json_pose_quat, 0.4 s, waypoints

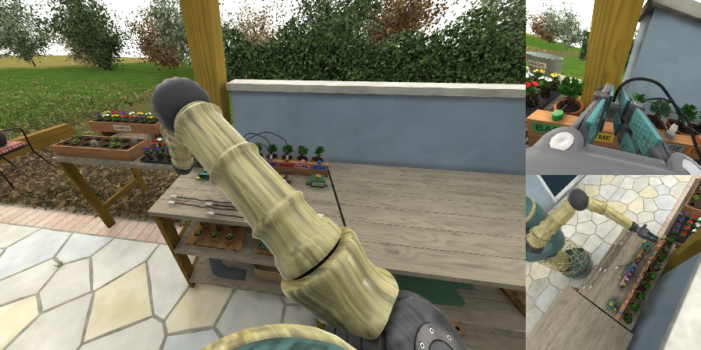R 1046 -323 179, 69 -73 -5, -73 -69 -4, 12. Base. Head -36 35. Camera 121 -51 615, 66 -48 -57, -59 -81 0
{"arm": {"position": [1.046, -0.323, 0.179], "rotation": [0.260, 0.660, -0.300, 0.638], "gripper": 0.012}, "base": [0.000, 0.000, 0.000], "head": [-0.626, 0.611]}

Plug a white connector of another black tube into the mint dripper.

{"arm": {"position": [1.040, -0.383, 0.177], "rotation": [0.264, 0.657, -0.261, 0.656], "gripper": 0.000}}
